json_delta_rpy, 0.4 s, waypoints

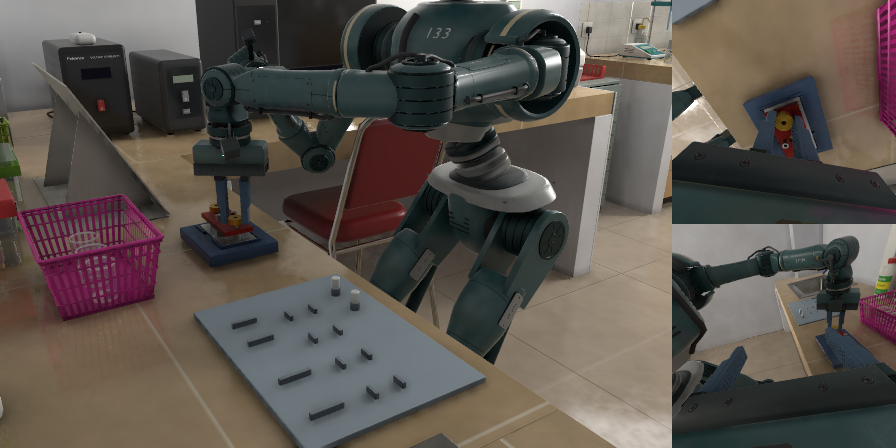R 337 -153 215, 12 97 -20, 99 -12 3, 110. L 525 48 70, 0 0 -100, 81 -58 1, 23. Base. Camera 890 946 421, -49 -79 -36, -85 53 -1

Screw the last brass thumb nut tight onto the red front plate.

{"right": {"position": {"x": 0.2, "y": 0.1, "z": 0.1}}, "left": {"position": {"x": -1.1, "y": 0.6, "z": -3.0}, "rotation": {"roll": 0.3, "pitch": 0.1, "yaw": -49.5}, "grip": 0.16}, "base": {"forward": 0.0, "left": 0.1, "turn_left": 0.0}}
